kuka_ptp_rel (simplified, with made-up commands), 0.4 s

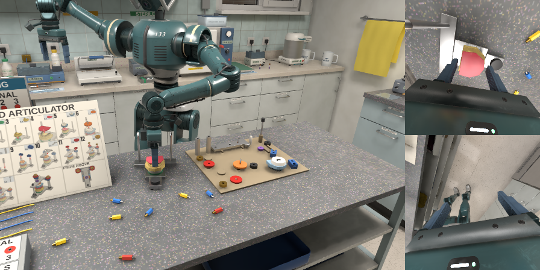R joints -23 123 37 114 -58 86 -140, 375 -300 341, 0 0 -100, 0 -100 0, 110. L joints 73 45 -85 85 -102 81 163, 514 260 74, 1 0 -100, 83 55 0, 65. Torso joints 502. Base. Camera 1288 764 600, -83 -35 -43, -40 92 3

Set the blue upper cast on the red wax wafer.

L: PTP_REL {A1 3.07, A2 2.49, A3 1.49, A4 3.19, A5 2.12, A6 4.02, A7 -2.95}
L: GRIP(75.8)
